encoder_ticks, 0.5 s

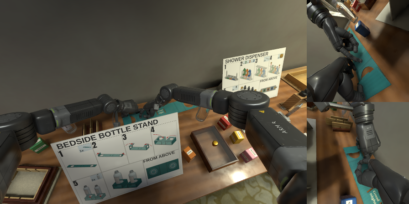R joints 69 14 -99 60 99 -44 -18, 493 0 20, -25 -5 -97, 49 86 -18, 0, tips 33 78 94, 28 111 121, 5 40 64, -10 38 59, -22 38 54. L joints 61 33 -92 75 73 -27 -32, 535 113 7, 27 11 -96, -33 94 1, 29, tips 16 -17 107, 16 -77 108, 6 -44 74, -10 -40 65, -21 -39 59. Torso joints 384. Base. Camera 67 -1 672, 65 -2 -76, -2 -100 0
2829,2211,918,2727,3170,1550,1842,0,33,78,94,28,111,121,5,40,64,-10,38,59,-22,38,54,2740,2420,1000,2901,2882,1736,1680,29,16,-17,107,16,-77,108,6,-44,74,-10,-40,65,-21,-39,59,384,0,0,2048

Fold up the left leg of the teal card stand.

2844,2197,906,2719,3167,1524,1865,0,33,79,94,25,111,120,5,40,65,-10,38,58,-22,38,54,2780,2545,1014,3061,2870,1683,1738,29,16,-17,107,16,-78,108,6,-44,74,-10,-40,66,-21,-39,59,384,0,0,2049
